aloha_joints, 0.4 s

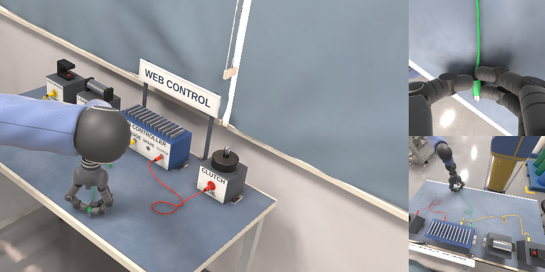R joints 103 61 -126 122 -66 -7 -168, 576 -391 830, -1 0 -100, 72 -70 0, 5, tips 0 -16 158, 15 7 161, -15 15 160. Torso joints 718. Camera -152 -1418 1925, 66 54 -52, 69 -71 13
[1.804, 1.063, -2.206, 2.138, -1.153, -0.129, -2.931, 0.03, 0.000, -0.016, 0.158, 0.015, 0.007, 0.161, -0.015, 0.015, 0.160, 0.718]

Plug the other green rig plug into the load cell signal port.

[1.829, 1.072, -2.160, 2.246, -1.180, -0.267, -2.526, 0.00, 0.000, -0.001, 0.149, 0.015, -0.006, 0.152, -0.015, 0.002, 0.154, 0.718]
